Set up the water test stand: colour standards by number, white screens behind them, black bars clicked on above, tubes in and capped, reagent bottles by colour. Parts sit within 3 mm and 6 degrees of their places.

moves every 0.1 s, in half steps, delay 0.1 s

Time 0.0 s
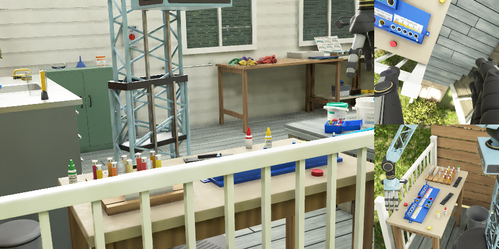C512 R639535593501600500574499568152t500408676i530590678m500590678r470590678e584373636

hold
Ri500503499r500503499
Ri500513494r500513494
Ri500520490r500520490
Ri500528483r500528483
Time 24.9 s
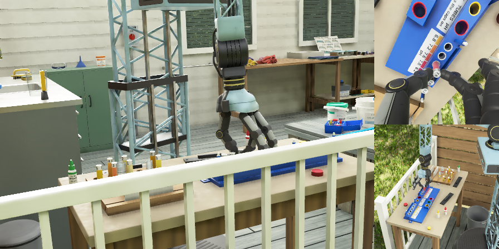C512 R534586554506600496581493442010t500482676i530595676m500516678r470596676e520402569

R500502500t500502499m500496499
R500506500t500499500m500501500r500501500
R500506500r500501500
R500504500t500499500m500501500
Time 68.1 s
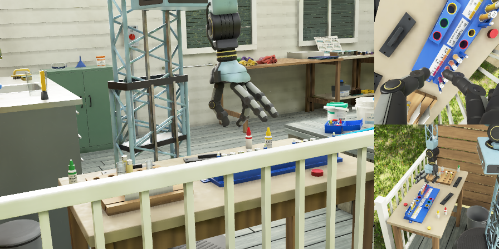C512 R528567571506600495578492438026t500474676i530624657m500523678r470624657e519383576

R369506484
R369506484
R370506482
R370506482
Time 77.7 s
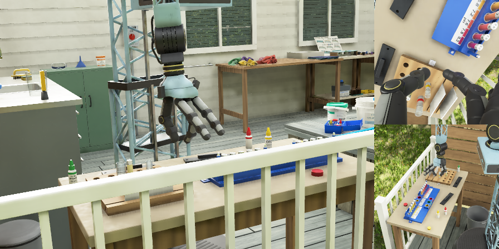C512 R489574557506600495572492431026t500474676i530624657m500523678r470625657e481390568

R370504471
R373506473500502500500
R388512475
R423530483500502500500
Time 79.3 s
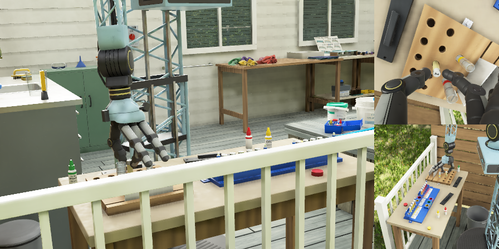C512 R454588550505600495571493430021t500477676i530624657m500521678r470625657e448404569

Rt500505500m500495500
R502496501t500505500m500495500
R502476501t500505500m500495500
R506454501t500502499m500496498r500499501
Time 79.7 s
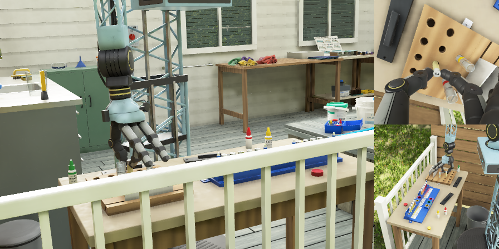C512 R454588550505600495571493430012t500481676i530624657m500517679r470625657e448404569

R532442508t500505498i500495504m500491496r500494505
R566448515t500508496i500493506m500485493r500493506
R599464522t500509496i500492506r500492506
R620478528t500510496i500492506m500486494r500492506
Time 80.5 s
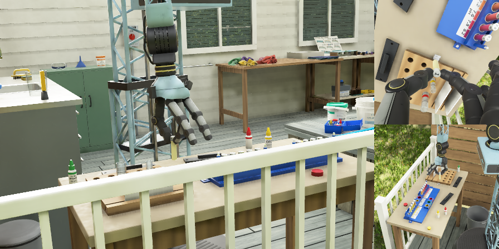C512 R489574558505600495571493430010t500483676i530610668m500515677r470610668e478390568

R629490531i500492505r500492505
R629490531i500492505r500492505
R629490531i500491504r500492504
R627490530
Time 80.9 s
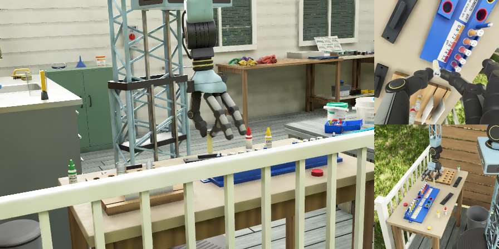C512 R516572564505600495571493430010t500483676i530600674m500515677r470600674e503388570

R627490530
R627488530i500498501r500497501
R629488531
R629488531
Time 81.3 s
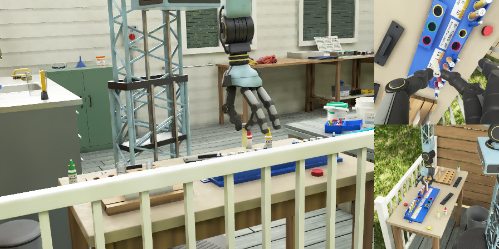C512 R543570571505600495571493430010t500483676i530595676m500515677r470595676e529386577

R629490531
R627490530
R626490532
R627490530
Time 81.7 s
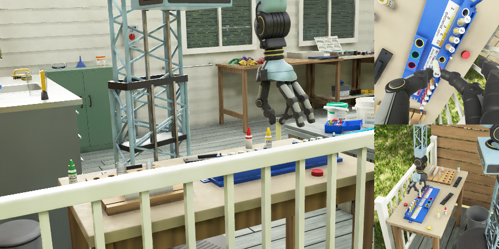C512 R569568577505600495571493430010t500483676i530594676m500515677r470594676e552384591

R627490530
R626490529e598506596
R615494527e587512592
R602502526e572520578
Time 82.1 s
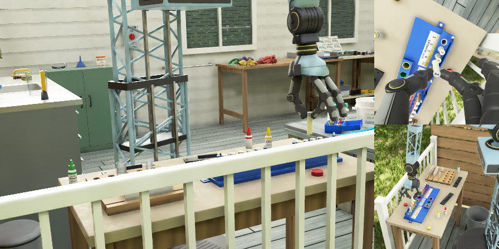C512 R595566583505600496571493430010t500483676i530594676m500515677r470594676e571385608

R565526517e547536539
R527550505e523550500
R504562498498500499500e512556484
R499554497e504548479
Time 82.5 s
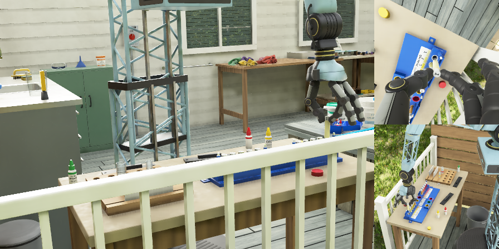C512 R607573586505600495571493430010t500483676i530594676m500515677r470594676e583392618

R499532502e501528487
Re498510492
R498500499
R498500499500500500500
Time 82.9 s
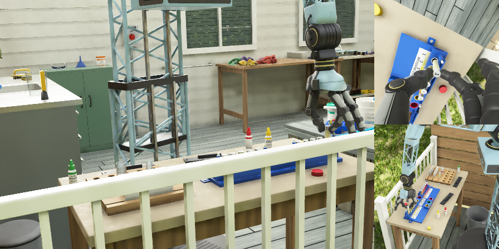C512 R607578586505600495571493430010t500483676i530594676m500515677r470594676e584398616

hold
R499504502
R497508501
R498518499502500501500
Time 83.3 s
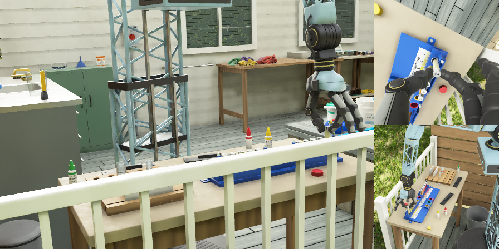C512 R607579586505600495571493430010t500483676i530594676m500515677r470594676e584399616

R500524500
R502526501
R500524500
R497516501
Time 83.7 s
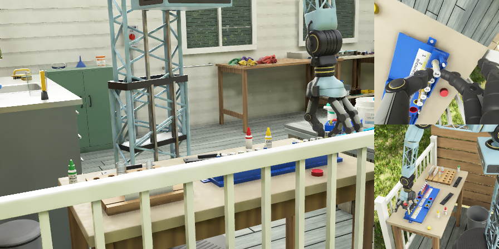C512 R607584586504600496571494430010t500483676i530594676m500515677r470594676e585403615

R500506500
hold
hold
R500502500t500507497m500489496
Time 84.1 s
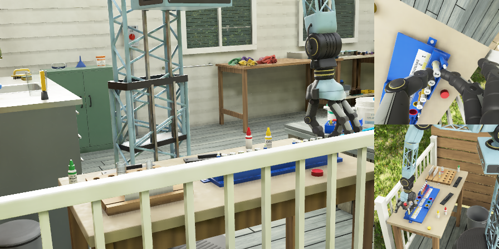C512 R607585586505600495571494430010t500483676i530594676m500515677r470594676e585405614

R500506500t500502499m500496499
R500506500t500499500m500501500
R500504500
Rt500499500m500501500
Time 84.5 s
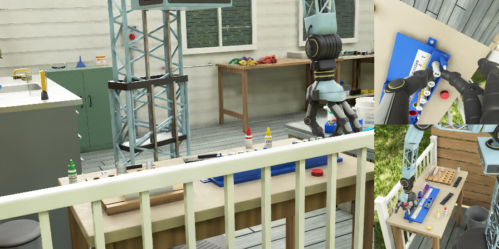C512 R607586586505600495571494430012t500481676i530594676m500517678r470594676e585406614

R498496499t500499500
R498478499500502500500t500497500m500503500
R496456500500506500500t500493500i500510495m500506500r500510495
R481430493500520500500t500494500i500517491m500505500r500517491
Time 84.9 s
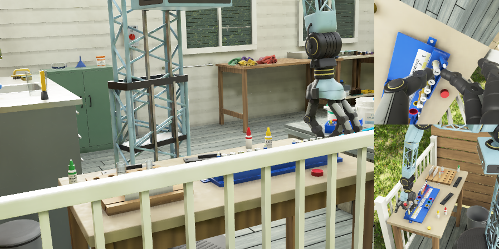C512 R607584586505600495570494429016t500479676i530594676m500519678r470594676e585404614

R457416482500536500500t500496500i500517491r500517491
R426426468498552499500i500516490r500516489
R397450457498564499500i500514490r500514489
R386476452500572500500i500511491r500511491
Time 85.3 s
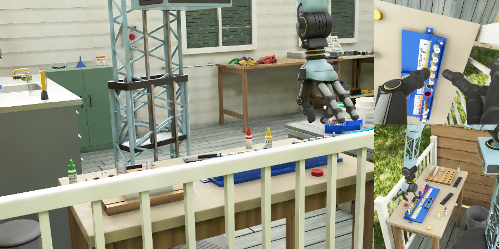C512 R596569582504600493547492412025t500475676i530615665m500523678r470614665e579390614

R390490453500574500500i500507494
R397500457499572502500r500504497
R402504460499572502500i500502498
R407508461499572502500
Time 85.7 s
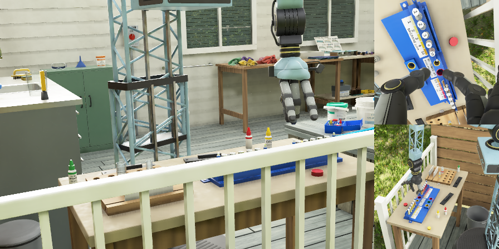C512 R573567572500600492496492400025t500475676i530623658m500523678r470624657e568385604

R408508462499574502500i500501499
R410506463499574502500
R415504463499572502500
R415506463499572502500
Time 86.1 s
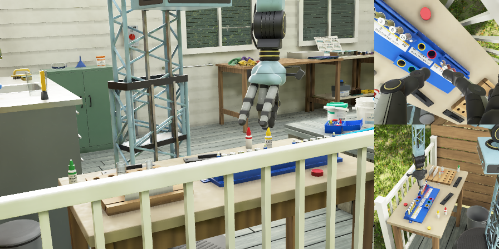C512 R554568564495600493445491417025t500475676i530624657m500523678r470625657e561387597

R416506461498572503500
R415506463498572503500
R417504463499572502500
R415506463499572502500
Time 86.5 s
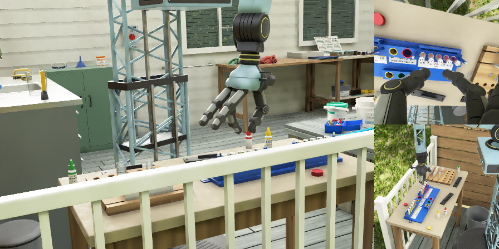C512 R537569556491600496411490456025t500475676i530624657m500523678r470625657e562391595

R414506460499572502500
R413506462500572504500
R412506459500572504500
R409506457501572503500
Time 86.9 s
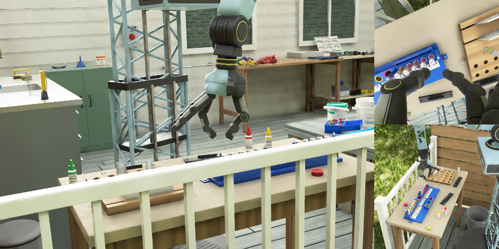C512 R519571548489599501401489507025t500475676i530624657m500523678r470625657e562400592

R403506456499574502500
R397506454499574502500e463550461
R395508453501572503500
R388508449501570503500
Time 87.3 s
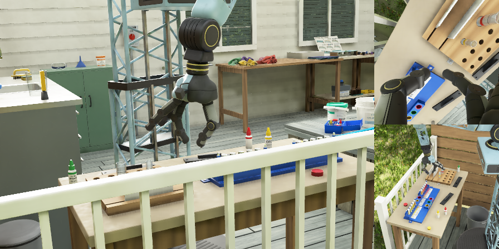C512 R498572539490599507418488557025t500475676i530624657m500523678r470625657e557410585

R382510447501568503500
R387512451500558500500e426552452
R405516460500544500500e433550460
R443526474499526502500
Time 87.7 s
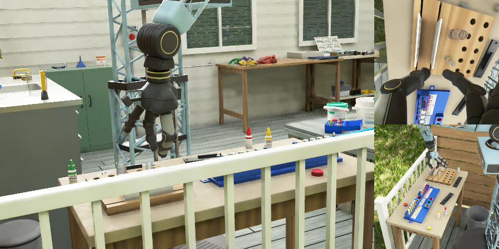C512 R475574529494599512452487586025t500475676i530624657m500523678r470625657e543422574

R474536489497512501500
R495524497497504501500
hold
hold
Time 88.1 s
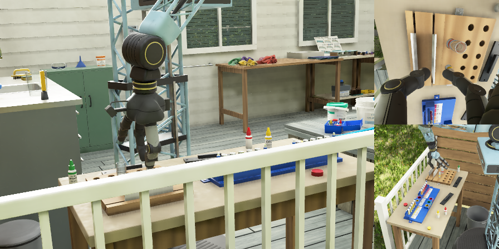C512 R470580526495599512460487591025t500474676i530624657m500523678r470625657e536429571

hold
R503514499t500502500m500498500
R506530499t500505500m500495500
R506540499t500501500m500498500
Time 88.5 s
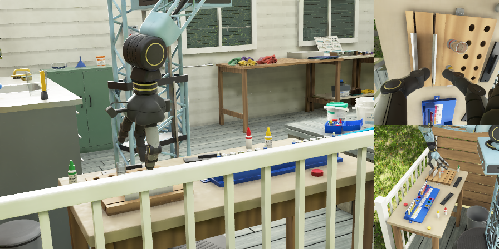C512 R470581526494599512460487591024t500475676i530624657m500522678r470625657e536429571

R503538499t500504499i500497502m500493498r500497502
R502524501t500502500i500501500m500498500r500501500
R500508500t500503499i500500501m500496499r500500501
Rt500506498i500497503m500493497r500496503
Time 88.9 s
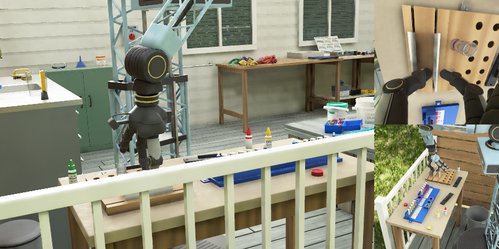C512 R470588526494599512460487591015t500479676i530624657m500517677r470624658e534435570

Rt500499500i500499500m500501500r500501500
Rt500502499i500499500m500496499r500499500
R499502502t500500501i500505496m500502502r500505495
Rt500502501m500499502r500504496
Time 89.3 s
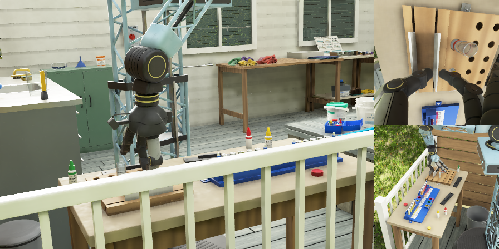C512 R470588526494599512460487591010t500481675i530619662m500514676r470620661e534435570

Rt500502501m500499501
R500500500t500503501m500496501
Rt500504500m500495500
Rt500505500m500495500
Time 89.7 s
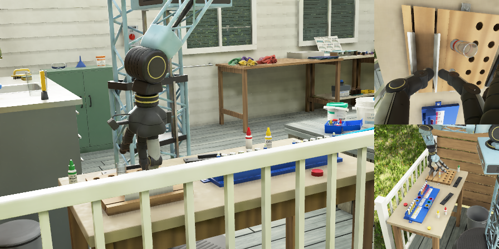C512 R470588526494599512460487591006t500483676i530623659m500512678r470620661e534435570

Rt500505500m500495500
R500496500t500501500m500498499
R502474501t500507497i500499500m500487494r500502498
R508448503t500513493i500496503m500477487r500499501
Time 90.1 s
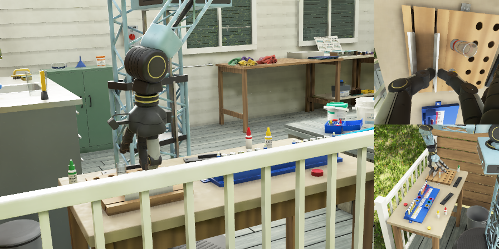C512 R470588526494599512460487591001t500485676i530623659m500510679r470620661e534435570

R531424510t500518491i500493506m500472484r500495504e539436520
R560416521i500493505m500473485r500493505e565428536
R591426531501500503500i500495504r500493505e584432550
R612444537i500495503r500492505e594444561
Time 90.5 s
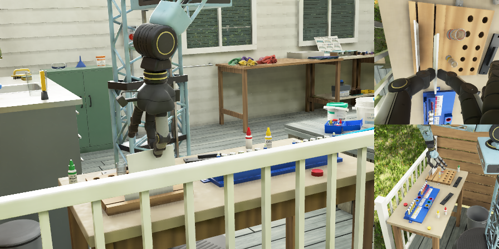C512 R479572529494599511460488591000t500487675i530613667m500508677r470613666e542423574

R623460541501500503500i500494504r500492505e595458567
R624466542500500504500r500492505e594462573
R626470543i500494503r500492504e591466578
R626470541501500503500e586470582
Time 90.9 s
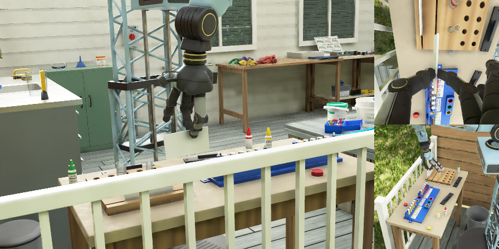C512 R504564537492599510460487591000t500487675i530607671m500508677r470605672e561412587

R624472542501500503500i500496502r500495502e578476582
R623478541499500502500i500495503r500495502e575480584
R618496538499500502500i500494503r500495502e564496575
R604520534
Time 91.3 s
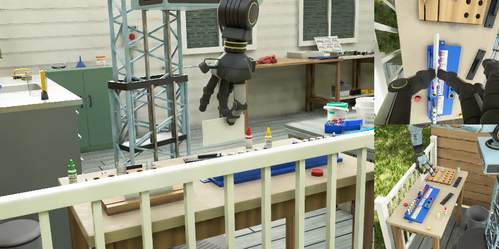C512 R529559546490599509460487591000t500487675i530601674m500508677r470598675e578407605

R569556522
R531580510500500500500i500498501
R507582504
R502562501e500552488
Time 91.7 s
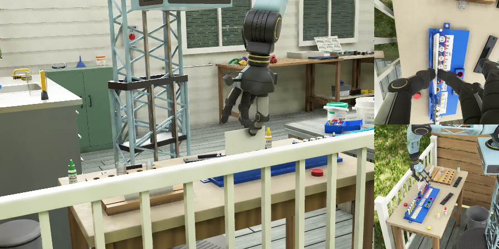C512 R542571550489599510461487591000t500487675i530596676m500508677r470595676e585414612

R500534500e502530497
Re499510497
hold
hold
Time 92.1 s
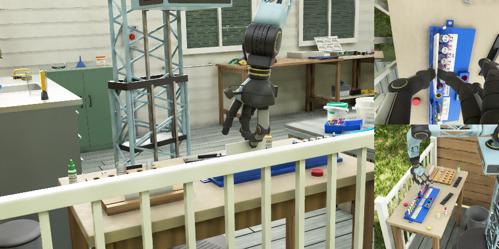C512 R542577550489599510461487591000t500487675i530596676m500508677r470595676e585421610

hold
R501508503495498508500
R502516504490498515500
R504520505493498512500
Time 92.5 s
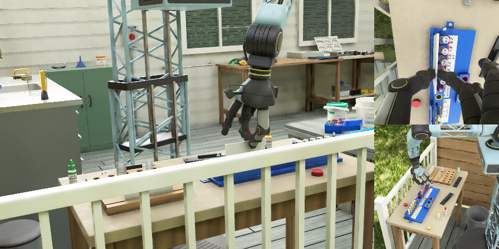C512 R542578550486599507460487591000t500487675i530596676m500508677r470595676e586422611

R503518502497500505500
R502512501
R505506503
R502502504502500497500
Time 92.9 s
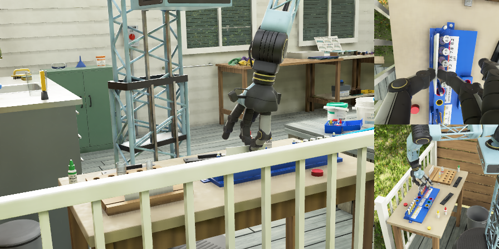C512 R543582551482598505461488591000t500487675i530596676m500508677r470595676e589426615

R497504501503500492500
R492506497503500492500
R494506499503500495500
R498504499
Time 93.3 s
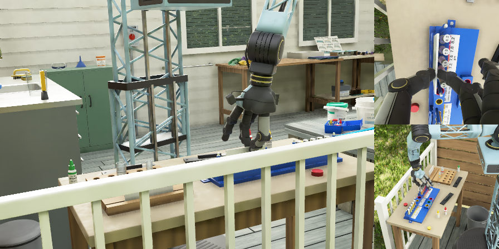C512 R542583551486599507460488591000t500487675i530596676m500508677r470595676e587425612

hold
hold
hold
R499498502t500513494m500480490
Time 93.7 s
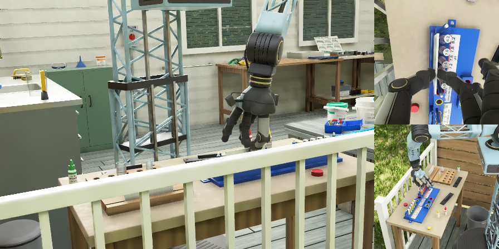C512 R542583551487599508460488591000t500487675i530596676m500508677r470595676e586426611

R500496500t500505498m500493497
R500496500t500499500m500501500
R500496500
Rt500499500
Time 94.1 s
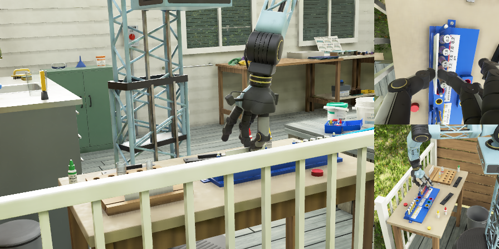C512 R542583551487599508460488591001t500486675i530596676m500510678r470595676e586425611

R500496500t500499500m500500499
R500496500t500497500m500502500
R500494500t500494500i500510495m500507500r500510495
R500480500t500494500i500517490m500508500r500516491
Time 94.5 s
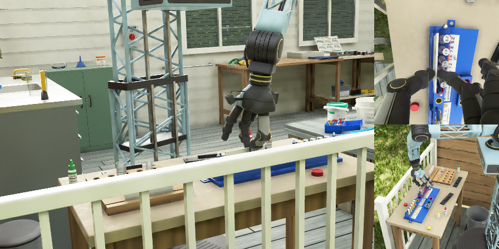C512 R542582551487599508460488591005t500484676i530596676m500511678r470595676e586424611

R497466498t500496500i500517490m500506500r500517490
R477466488t500499500i500515490r500515490
R451474476501500498500i500514490r500512492
R422488458502500497500i500510492r500509494e457496447
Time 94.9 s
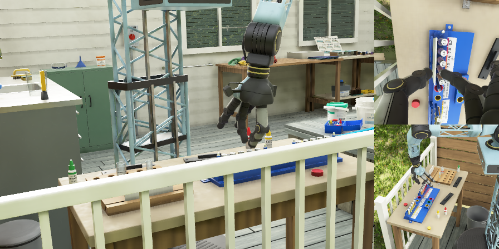C512 R539576550487599507460488591016t500479676i530616665m500518678r470614665e586420611

R402496446502500497500i500506494r500507495
R391502441502500497500i500503497r500505496
R387502439502500497500i500503497
R386502441503500495500i500503497e417520422
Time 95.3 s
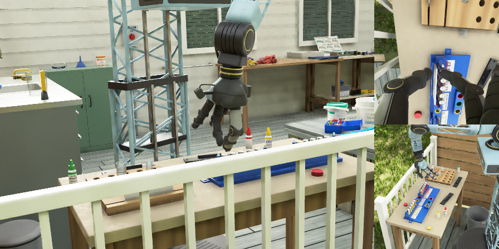C512 R519575539489599509460487591016t500479676i530621660m500518678r470624658e574420598

R386502441503500495500e415522428
R389502440500500496500e415520435
R387502439500500496500i500503497e410526437
R389506440
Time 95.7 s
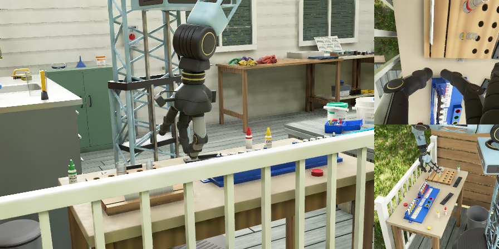C512 R496576526492599511459487590016t500479676i530620661m500518678r470625657e557425582

R396514444502500497500i500503497
R421534460i500503497
R451546472i500503497
R479550489i500506494
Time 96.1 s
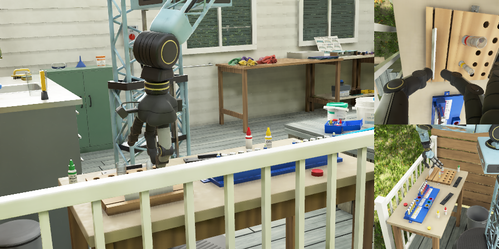C512 R476580516495599513459486590016t500479676i530618663m500518678r470625657e538432572

R495542497
R500524500
R502510501
hold
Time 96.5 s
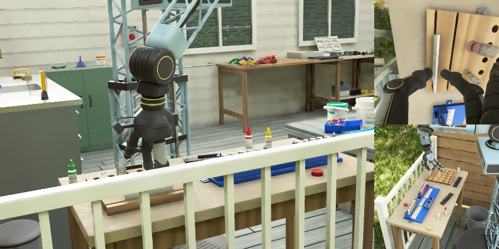C512 R475588515494599512459486590016t500479676i530619662m500518678r470625657e534439570

hold
hold
hold
R502500501t500503500m500497500
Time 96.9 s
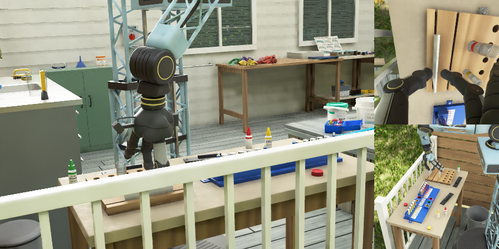C512 R475588515494599512459487590016t500479676i530619662m500518678r470625657e534439570

R504502500t500504500m500496500
Rt500504500e507504504
Rt500504500m500496500
Rt500504500m500496500
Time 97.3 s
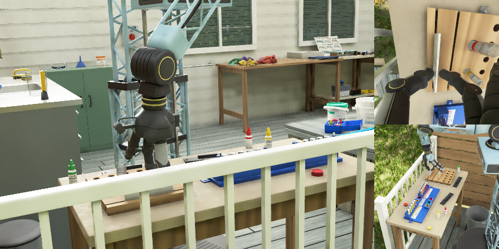C512 R475588515494599512459487590009t500483676i530619662m500515678r470625657e534440570

Rt500504500m500496500
Rt500504500m500496500
R500494500t500504500m500496500
R500472500500496500500t500503499m500495498
